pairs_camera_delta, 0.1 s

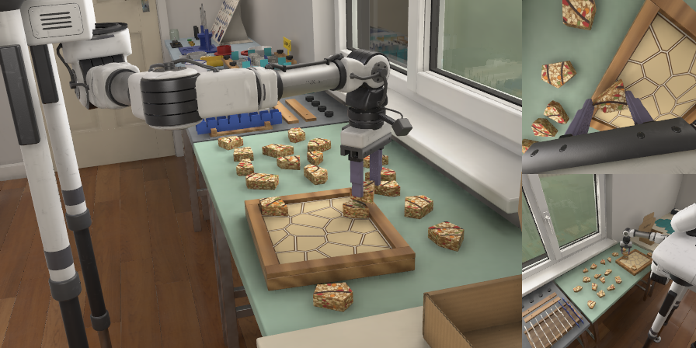R 203 20 1159, 6 93 37, -62 32 -71, 56. Base. Camera 542, -7 -93 -37

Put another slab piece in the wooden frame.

position x=-1 y=+21 z=-53 rotation rx=-0.8 ry=-11.1 rz=-4.4 grip=-2
